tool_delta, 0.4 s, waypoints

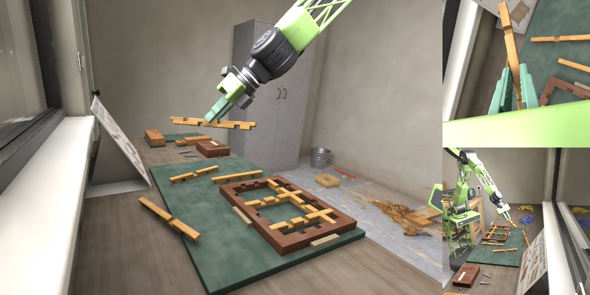R -30 120 628, -65 75 8, 45 30 84, 15. Base. Camera 365, 1 29 96, 100 -5 0

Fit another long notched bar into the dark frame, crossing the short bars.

R357534488458509529485 B500500500
